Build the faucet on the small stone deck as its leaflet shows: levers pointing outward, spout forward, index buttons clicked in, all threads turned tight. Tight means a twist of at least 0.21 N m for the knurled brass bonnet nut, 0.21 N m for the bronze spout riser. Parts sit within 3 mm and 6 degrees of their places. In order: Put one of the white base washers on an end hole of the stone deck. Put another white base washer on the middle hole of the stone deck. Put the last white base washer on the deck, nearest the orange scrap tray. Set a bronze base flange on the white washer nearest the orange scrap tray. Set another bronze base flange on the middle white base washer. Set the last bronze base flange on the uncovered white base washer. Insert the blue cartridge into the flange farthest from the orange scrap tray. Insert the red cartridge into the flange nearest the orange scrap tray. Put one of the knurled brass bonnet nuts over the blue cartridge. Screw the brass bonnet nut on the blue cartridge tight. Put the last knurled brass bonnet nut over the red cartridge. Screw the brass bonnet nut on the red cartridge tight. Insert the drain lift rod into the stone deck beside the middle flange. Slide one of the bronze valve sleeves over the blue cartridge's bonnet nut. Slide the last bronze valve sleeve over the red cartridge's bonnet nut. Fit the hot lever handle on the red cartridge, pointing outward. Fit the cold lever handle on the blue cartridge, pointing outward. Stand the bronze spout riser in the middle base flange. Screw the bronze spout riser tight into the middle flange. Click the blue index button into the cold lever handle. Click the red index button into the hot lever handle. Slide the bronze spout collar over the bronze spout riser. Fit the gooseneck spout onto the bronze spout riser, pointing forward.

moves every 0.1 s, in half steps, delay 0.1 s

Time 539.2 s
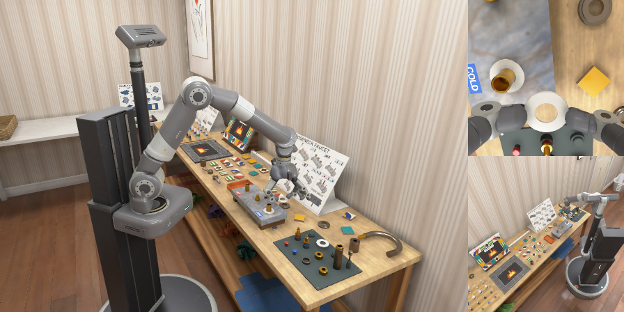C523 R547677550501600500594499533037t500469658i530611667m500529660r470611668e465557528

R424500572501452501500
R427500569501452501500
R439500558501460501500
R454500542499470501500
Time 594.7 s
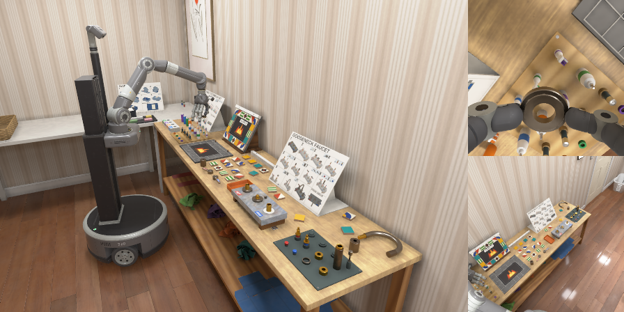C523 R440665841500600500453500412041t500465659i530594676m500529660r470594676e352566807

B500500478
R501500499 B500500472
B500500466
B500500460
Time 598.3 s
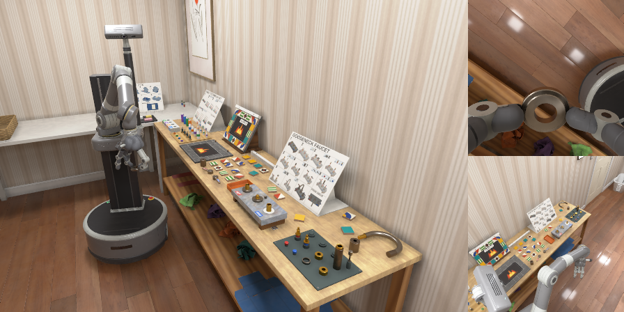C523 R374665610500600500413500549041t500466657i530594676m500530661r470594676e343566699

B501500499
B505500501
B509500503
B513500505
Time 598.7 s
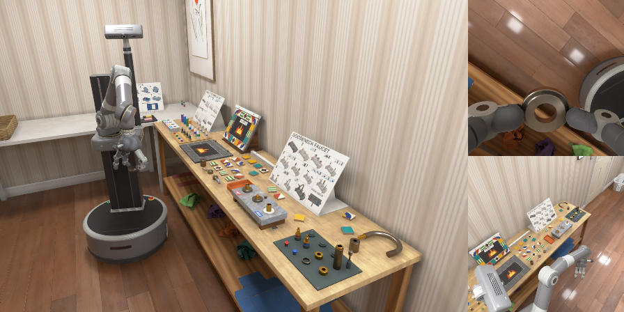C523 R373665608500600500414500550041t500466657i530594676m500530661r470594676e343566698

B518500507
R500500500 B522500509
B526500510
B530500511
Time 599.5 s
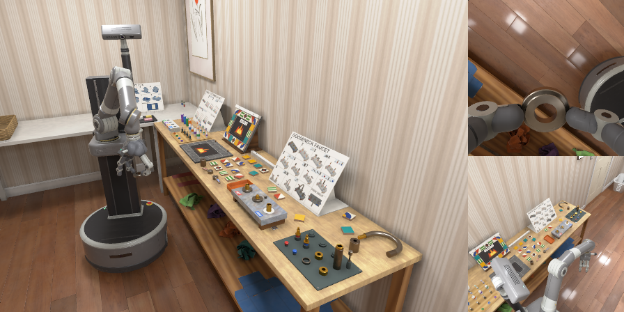C523 R385665590500600500411500546041t500466657i530594676m500530661r470594676e350566678

Rt500509496m500481491 B549501516
B552501516
B555501518
B558501520
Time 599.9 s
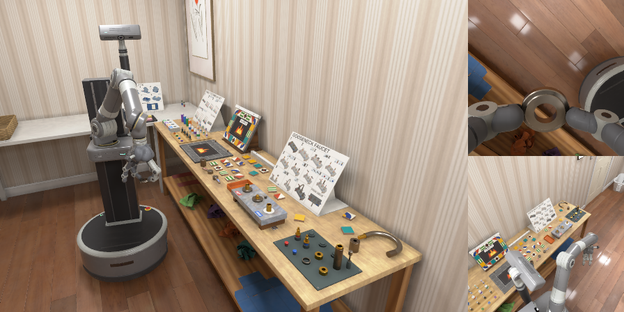C523 R397665574500600500409500541041t500466657i530594676m500530661r470594676e357566660

R501500501 B561501521
B563501522
B565501522
B567502523
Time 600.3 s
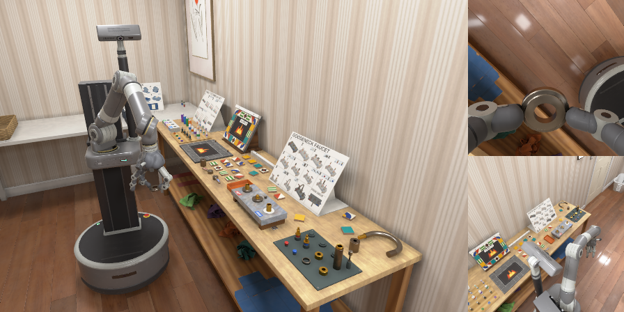C523 R413665554500600500406500535041t500466658i530594676m500530661r470594676e368566637

B569502524
B570502523
B571502523
B573502524
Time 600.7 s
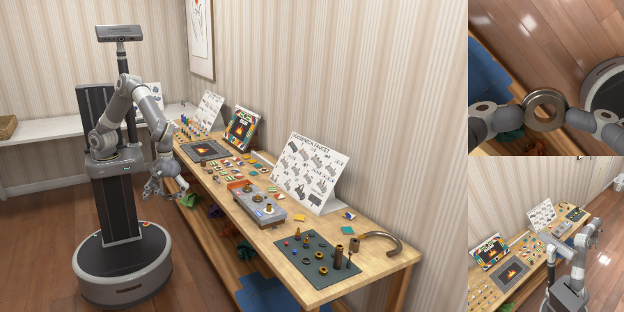C523 R433665534500600500404500528041t500466658i530594676m500530661r470594676e382566613

B574502524
B574502524
R500498500 B574502524
B573502525
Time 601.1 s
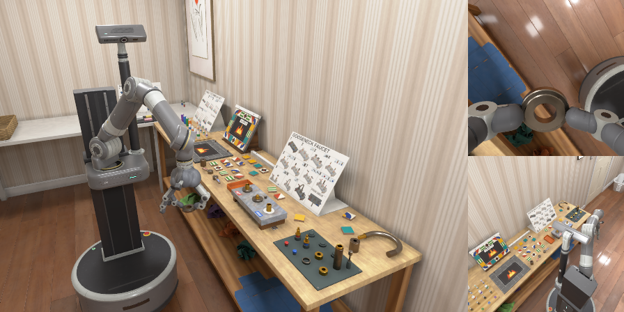C523 R456665513500600500402500520041t500466658i530594676m500530661r470594676e399566588

B573502525
B573502524
B572502523
B570502523
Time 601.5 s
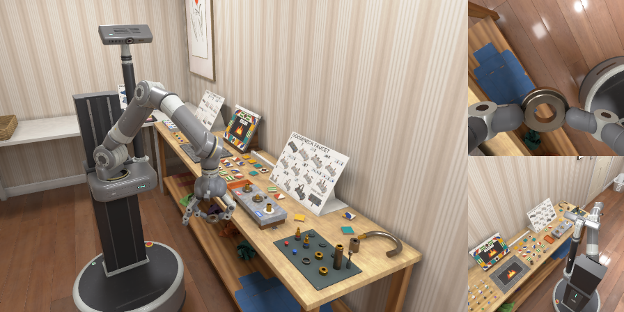C523 R480665494500600500401500512041t500466658i530594676m500530661r470594676e417566564

B569502523
B568501522
B566501521
B563501522
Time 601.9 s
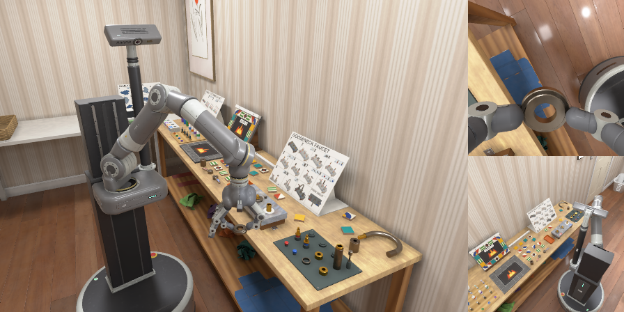C523 R504665478500600500400500505041t500466658i530594676m500530661r470594676e437566543

B561502522
B558501521
B556501518
R497498497 B553501517
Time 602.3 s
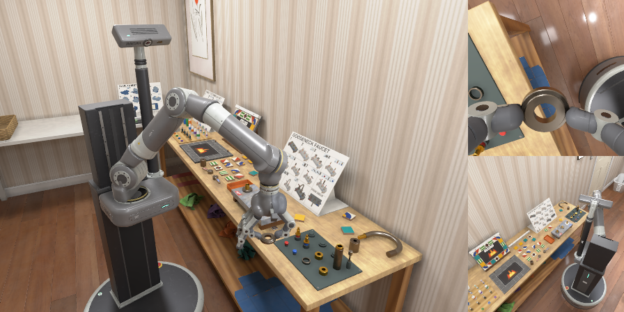C523 R527665465500600500400500498041t500466658i530594676m500530661r470594676e455567526

B550501517
B546501515
B542501514
B539501513
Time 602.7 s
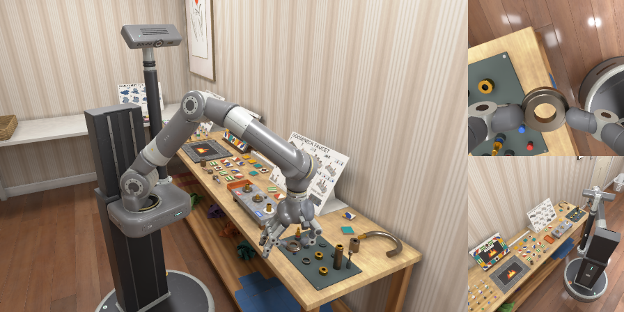C523 R546665456500600500400500493041t500466658i530594676m500530661r470594676e471566513

B535501512
B531501510
B527501508
B523500506
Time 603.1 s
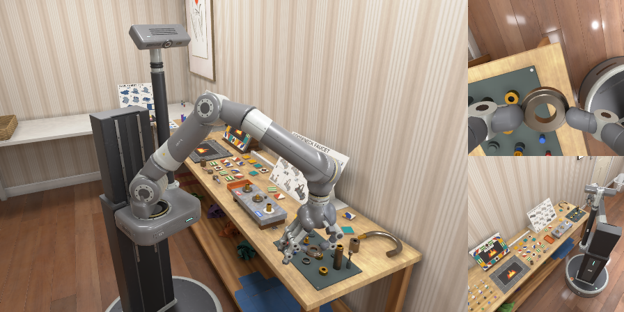C523 R560665450500600500401500489041t500466658i530594676m500530661r470594676e482567504

B519500504
B515500505
B510500504
Rt500509497m500481490 B505500503
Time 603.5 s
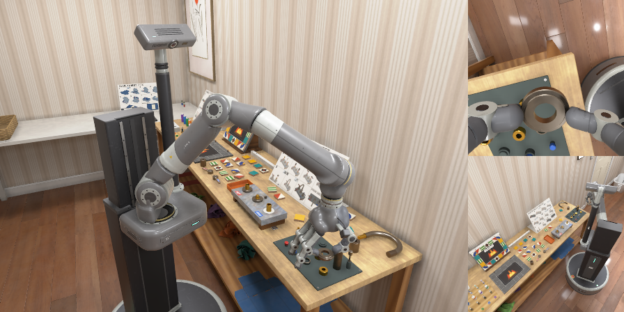C523 R567665446500600500401500487041t500466658i530594676m500530661r470594676e489566499

B501500504
B500500510
B500500519
R500500503 B500500529
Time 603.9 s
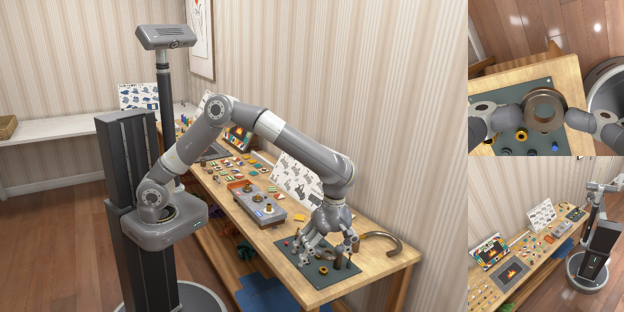C523 R569665447500600500401500486041t500465659i530594676m500529660r470594676e490566499

R500500503 B500500538
R500498503 B500500547
B500500554
R500498503t500511495m500483492 B500500561
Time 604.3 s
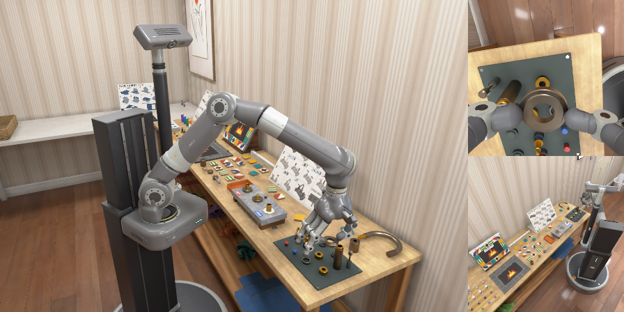C523 R576665465500600500403500475041t500464659i530594676m500529660r470594676e491566507

B500500566
B500500571
R500500500 B500500575
B500500578
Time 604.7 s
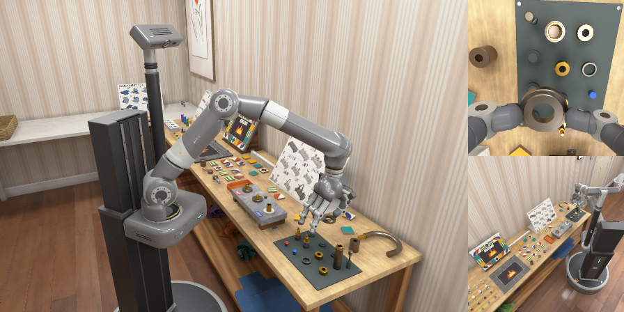C523 R583665498500600500410500456041t500464659i530594676m500529660r470594676e491566523

B499500578
B499500578
B500500576
B500500573
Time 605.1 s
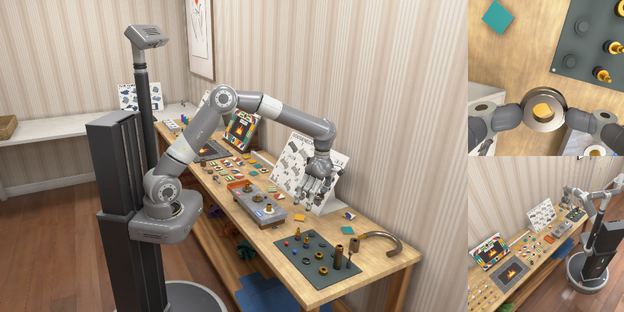C523 R582665539500600500423500436041t500464659i530594676m500529660r470594676e488567541

B500500569
B500500564
B500500557
B500501549
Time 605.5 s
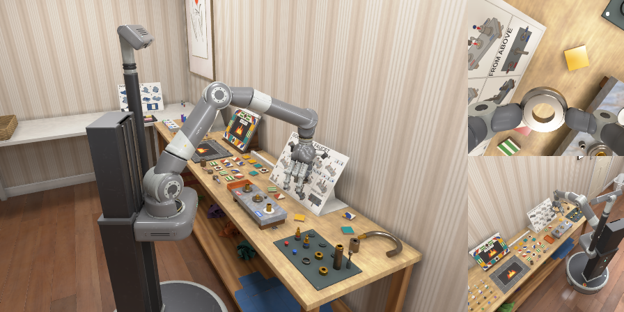C523 R573665574500600500439500421041t500464659i530594676m500529660r470594676e481567556

R500498497 B500501540
B499501531
B499501522
R500498497 B500501513
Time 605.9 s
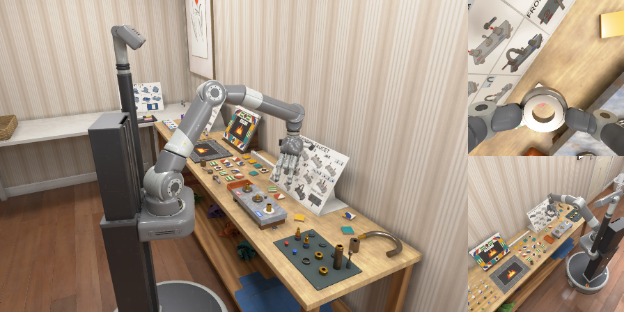C523 R564665594500600500449500414041t500464659i530594676m500529660r470594676e475566563

R503500497m500484493
hold
hold
hold
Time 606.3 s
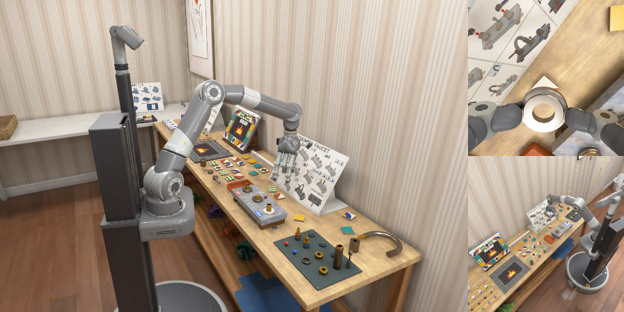C523 R563665597500600500451500413041t500464659i530594676m500529660r470594676e474567565

R486494474 B500500500
R471488446500498500500
R457482426
R451484417500498500500
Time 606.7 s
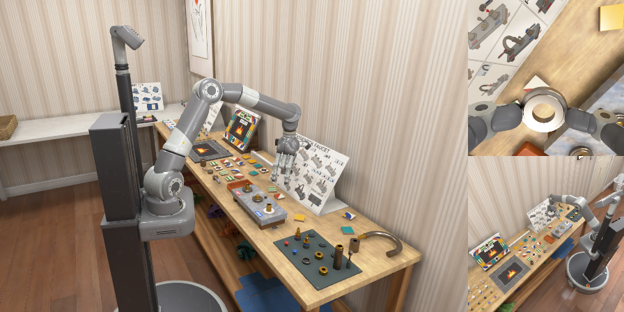C523 R560664591500600500452500412041t500464659i530594676m500529660r470594676e471563561

R448490412499498501500
R448496409499496501500
R451512412
R453526414499498501500
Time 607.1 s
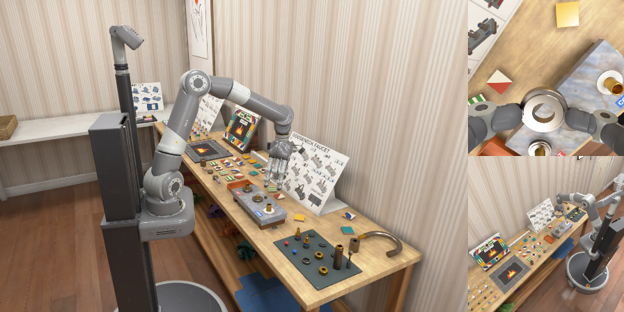C523 R548662572501600501454501411041t500464659i530594676m500529660r470594676e461553548

R455540421499498501500
R458548427499498501500
R465546441
R475538456
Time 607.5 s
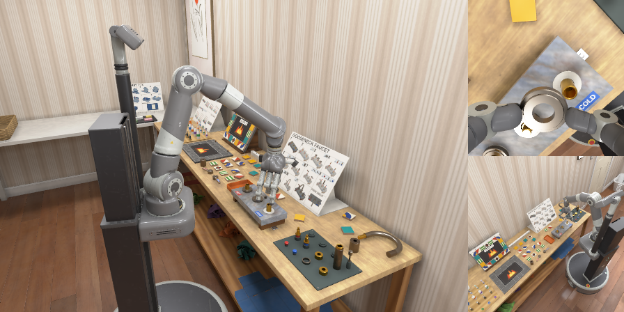C523 R538671554500600501455501411041t500464659i530594676m500529660r470594676e456549540

R488520478
hold
hold
hold
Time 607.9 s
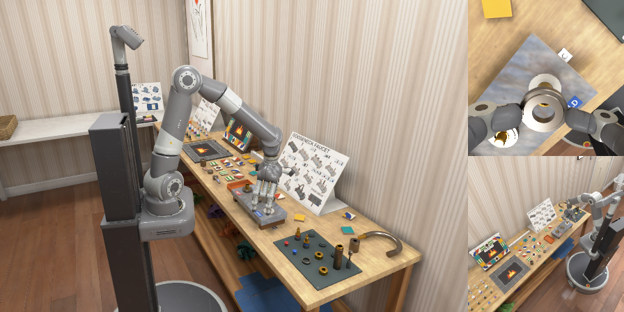C523 R535676548500600500455500410041t500464659i530594676m500529660r470594676e456548538

R499512499501498499500
R499524499503498497500
R499524499t500512494m500485494
R500520500
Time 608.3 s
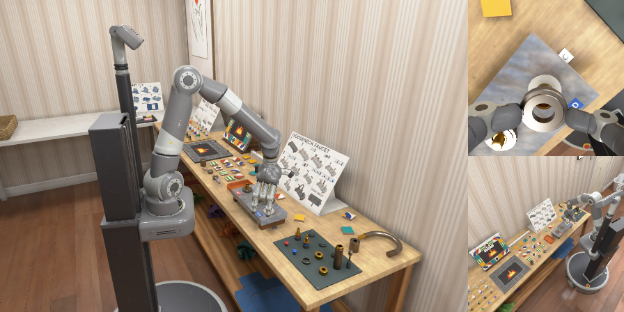C523 R535679548501600501456501410041t500464659i530594676m500529660r470594676e457549539

R500526500
R500534500
R500536500
R499532499
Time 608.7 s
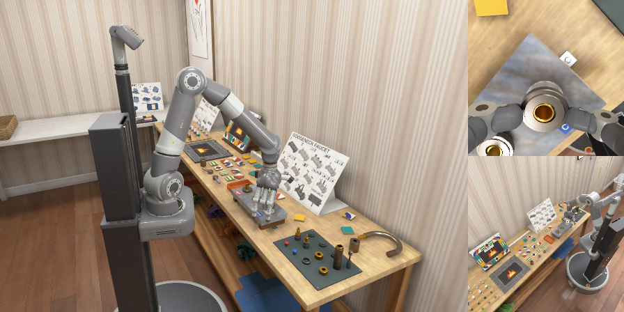C523 R535685548501600501456502410041t500465658i530594676m500530661r470594676e460550542

R499518499
hold
hold
hold
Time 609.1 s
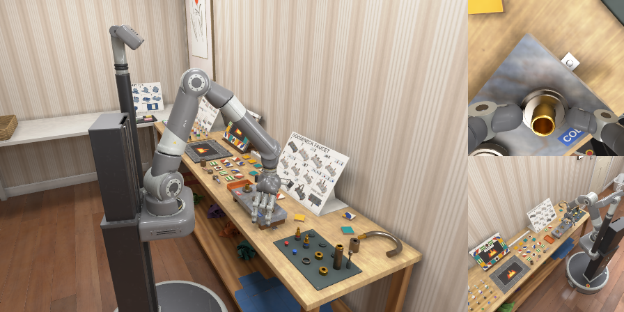C523 R535689548501600501456501410041t500465658i530594676m500530661r470594676e463552543

hold
Rt500508496m500488495
Rt500502499m500496499
Rt500499501m500501500
Rt500498503m500503500
Rt500496507m500504500
Rt500498504i500509496m500507504r500509496
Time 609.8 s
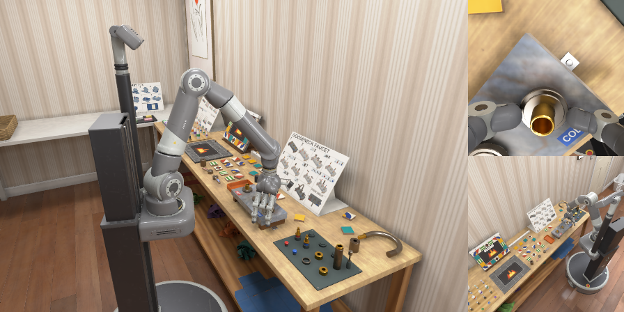C523 R535689548501600501456502410044t500464660i530594676m500531661r470594676e463552543

Rt500499500i500517491r500517491
Rt500500498i500517491r500517491
Ri500516489m500501500r500516489
Ri500515489r500515489
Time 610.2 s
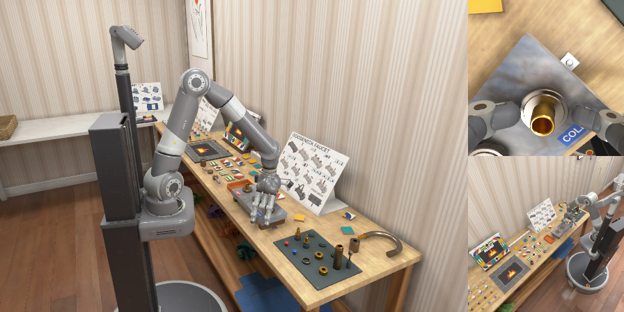C523 R535689548501600501456502410051t500462662i530610668m500537664r470610668e463552543

R500494500t500499500i500512491r500512491
R500478500r500508494
R500462500i500503498
R501458499r500501499
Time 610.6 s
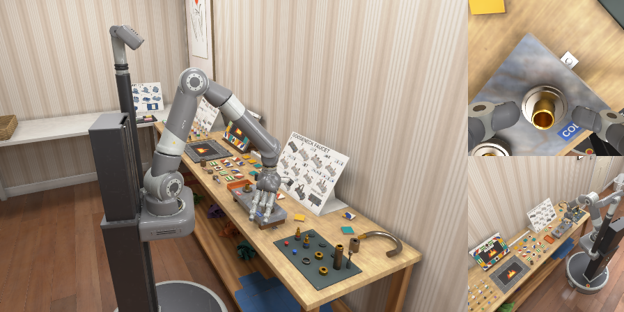C523 R535686548501600501456502410052t500461662i530623658m500537664r470624658e461551542

R503464500
R500480500
hold
hold
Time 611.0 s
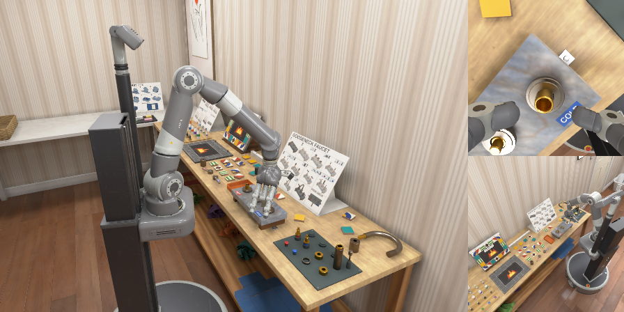C523 R535680548501600501456502410052t500461662i530624657m500537664r470624657e457549539

hold
Rt500497503m500503503
Rt500484512m500516511
Rt500466516m500535515
Rt500457512m500541512
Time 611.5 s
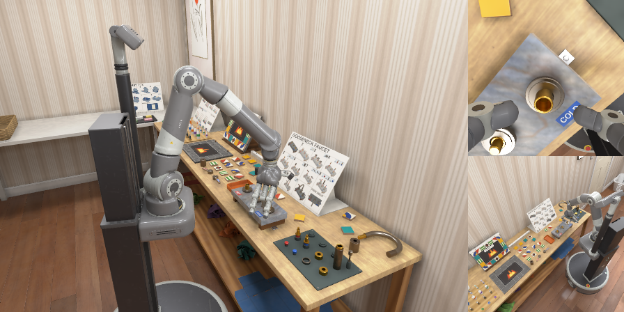C523 R535680548501600501456502410061t500457665i530624657m500542668r470625657e457549539

Rt500466505m500533504
Rt500479500m500521499
Rt500488498
Rt500493498
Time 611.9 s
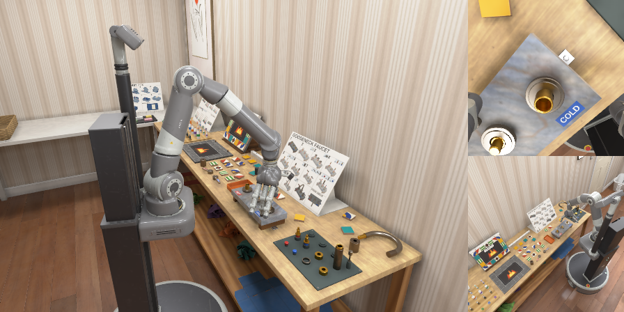C523 R535680548501600501456502410148t500414678i530624657m500585679r470625657e457549539

Rt500497499m500499500
R509494490t500507499m500490500
R521486471t500511499m500488500
R533480455497500500500t500510500m500489500
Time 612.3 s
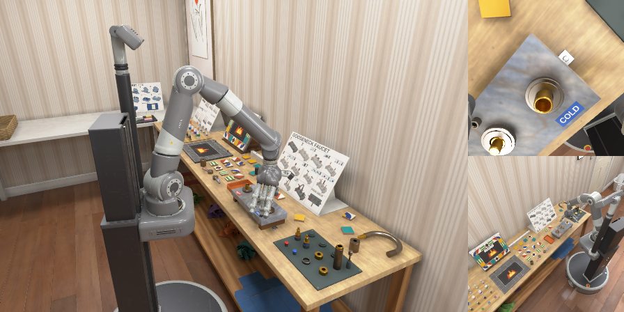C523 R536679547501600501456502410152t500410677i530624657m500586678r470625657e458549539

R539480449t500509499m500489499
R539482449497500503500t500508500m500489500
R539484446t500507500m500488500
R539490446497500500500t500507500m500488500
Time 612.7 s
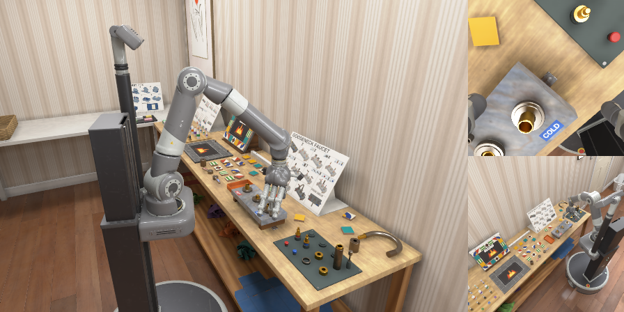C523 R543675536500600500456500410124t500423676i530624657m500571678r470625657e462550538

R539492446497500500500t500507500m500488500
R540498447496500502500t500508499m500488500
R541506446t500508499m500488500
R540512447497500500500t500509499m500488500
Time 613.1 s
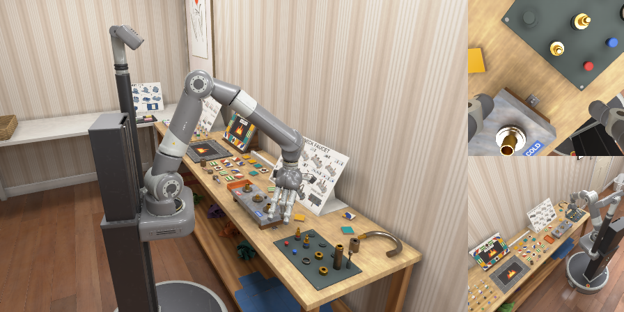C523 R552673524499600498456497410102t500431676i530624657m500557678r470625657e469553538

R539516446497500500500t500509500m500488500
R537520447t500510500m500488500
R537524450497500500500t500510500m500488500
R535524453t500510500m500488500
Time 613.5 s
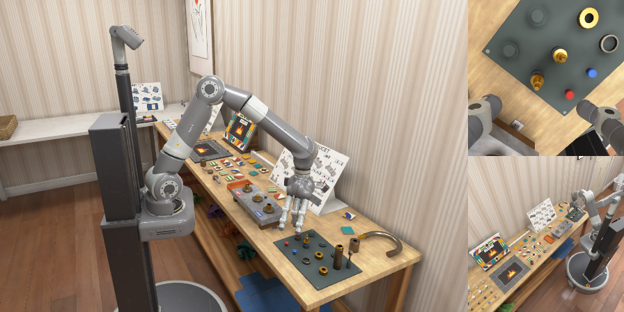C523 R561677512498600496456496410079t500441676i530624657m500543678r470625657e480558538

R529524459497500500500t500511500m500488500
R520516472t500512500m500489500
R508506488t500512500m500495500
Rt500512500m500496500
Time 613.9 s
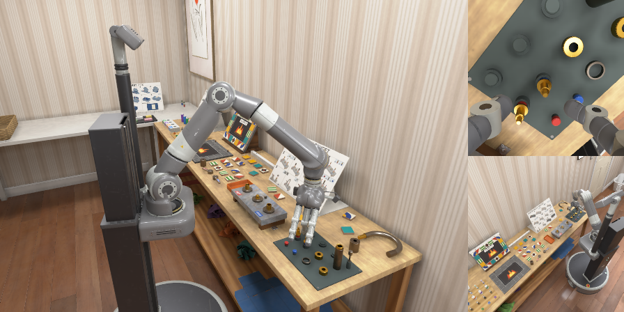C523 R567682504497600494457494410053t500452676i530624657m500529678r470625657e488564536

R499500501t500512500
Rt500512500
Rt500504500m500499500
Rt500504499i500498502m500491498r500498501
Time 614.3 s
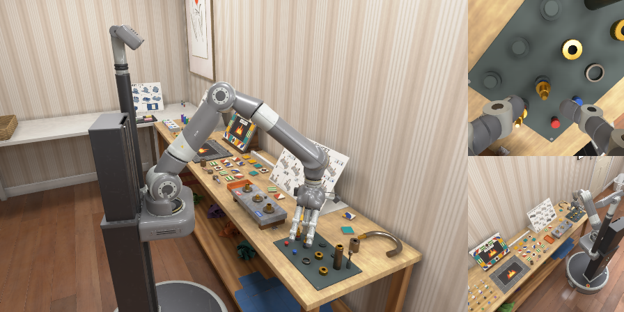C523 R567682503498600494457494410036t500466676i530624657m500525678r470625657e488564536

Rt500504500i500501500m500499500r500500499
Rt500505500m500501500r500501499
hold
Rt500504499i500498501m500494498r500499501
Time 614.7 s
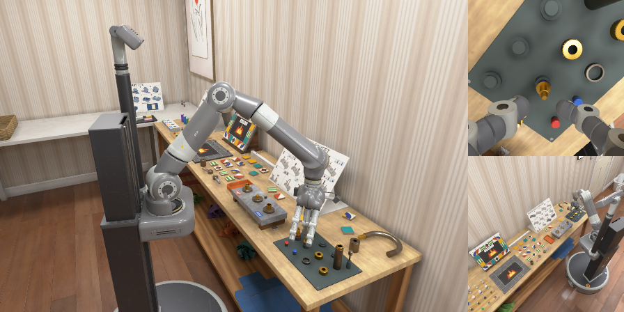C523 R567682503498600494456494410028t500471676i530625657m500522678r470624657e488564536

Rt500501500i500501499m500501500r500500501
Rt500501500
R500506500i500503497
R499516499i500503497
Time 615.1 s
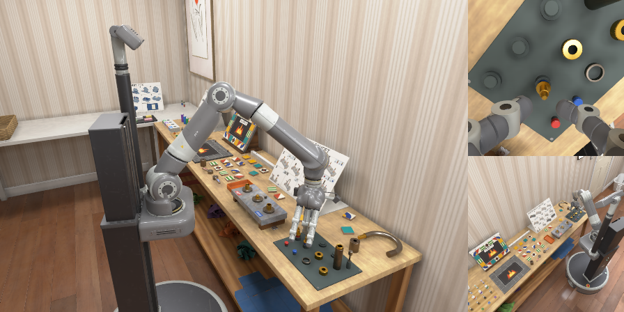C523 R567682503498600494456494410026t500473675i530622659m500522677r470624657e488564536

R499528499i500503497
R500542500500502500500
R500544500
R500534500500500500500i500504496
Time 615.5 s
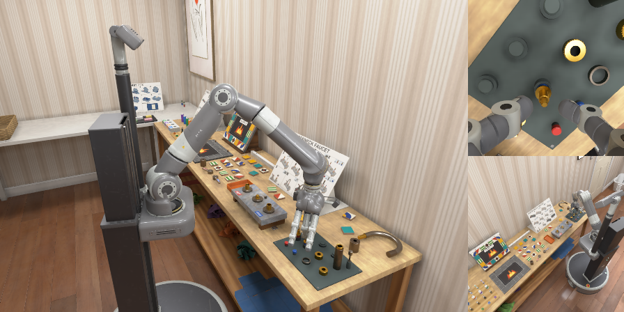C523 R567688503497600494456494410027t500473676i530622660m500524678r470625657e491566537

R500518500
hold
hold
hold
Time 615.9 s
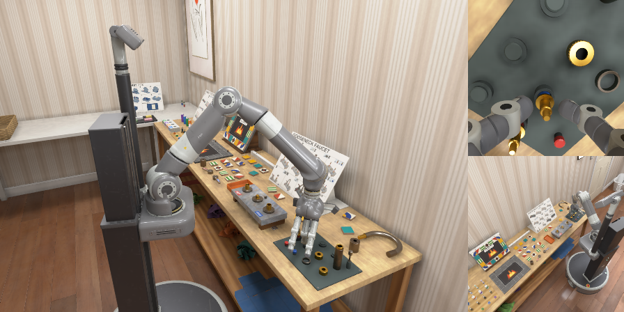C523 R567693503497600494456494410027t500473676i530622660m500524678r470625657e493568537

hold
Rt500503500i500503497m500497500
Rt500504500m500496500
Rt500504500
Rt500504500m500496500
Rt500504500m500496500
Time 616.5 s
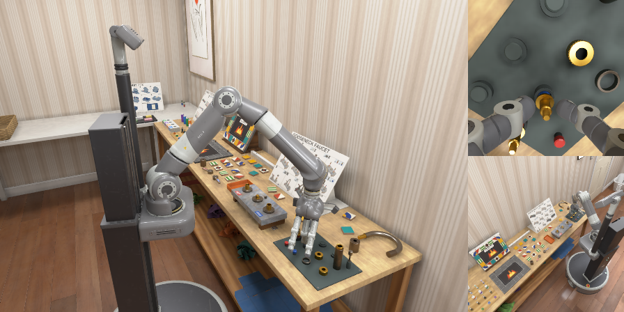C523 R567693503497600494456494410020t500477675i530621660m500521678r470625657e493568537

Rt500504500m500496500
Rt500504500m500496500
Rt500504500m500496500
Rt500504500m500496500
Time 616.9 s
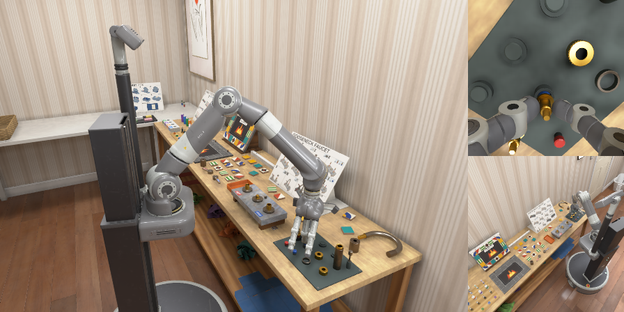C523 R567693503497600494456494410012t500481675i530621660m500516678r470625657e493568537

Rt500499500m500499500
Rt500512495i500502499m500480491r500496503
Rt500525487i500498501m500462477r500493506
Rt500534480i500494505m500452466r500493506
